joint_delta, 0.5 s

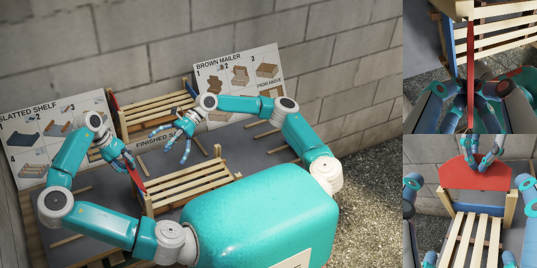R joints 91 32 -59 88 129 -52 105, 415 120 255, -26 85 -45, 64 -20 -74, 126, tips 0 -70 123, 69 0 123, 0 69 123, -70 0 123. L joints 97 79 -71 97 -41 95 -5, 403 261 238, -29 -43 -86, 65 -74 15, 5, tips 0 10 122, 9 0 123, 0 -9 122, -10 0 123. Torso joints 349. Base. Camera -638 501 1293, 68 -33 -66, -45 -89 -2

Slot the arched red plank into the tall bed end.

Rt500501500i500500500m500500500r500500500 L492501498505495492496495t499485490i481504487m498520487r521504487
